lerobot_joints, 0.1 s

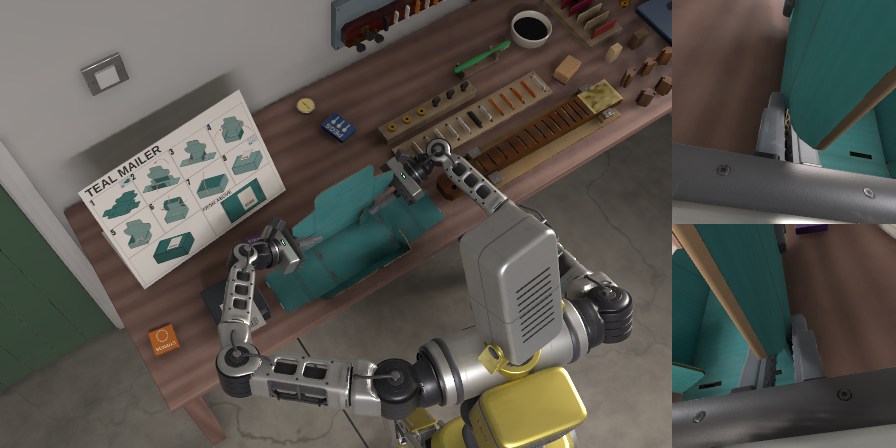R joints 56 2 -36 47 -83 82 -80, 529 79 47, -21 90 -37, 97 23 0, 14. L joints 79 65 -99 84 -21 53 -96, 495 231 44, 21 -87 -44, -97 -23 1, 2. Torso joints 333. Base. Camera -226 448 1638, 42 -15 -90, -33 -94 1
{"right_j1.pos": 56.1, "right_j2.pos": 1.7, "right_j3.pos": -36.3, "right_j4.pos": 46.8, "right_j5.pos": -82.8, "right_j6.pos": 81.9, "right_j7.pos": -80.4, "right_grip.pos": 13, "left_j1.pos": 78.5, "left_j2.pos": 65.0, "left_j3.pos": -99.1, "left_j4.pos": 83.5, "left_j5.pos": -20.8, "left_j6.pos": 52.7, "left_j7.pos": -95.6, "left_grip.pos": 2, "t1.pos": 333.3, "forward.pos": 0.0, "left.pos": 0.0, "turn_left.pos": 0.0}

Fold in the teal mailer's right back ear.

{"right_j1.pos": 57.2, "right_j2.pos": 4.4, "right_j3.pos": -35.4, "right_j4.pos": 47.2, "right_j5.pos": -81.3, "right_j6.pos": 84.5, "right_j7.pos": -80.3, "right_grip.pos": 13, "left_j1.pos": 78.5, "left_j2.pos": 65.0, "left_j3.pos": -99.1, "left_j4.pos": 83.5, "left_j5.pos": -20.9, "left_j6.pos": 52.7, "left_j7.pos": -95.9, "left_grip.pos": 0, "t1.pos": 333.3, "forward.pos": 0.1, "left.pos": 0.0, "turn_left.pos": 0.0}
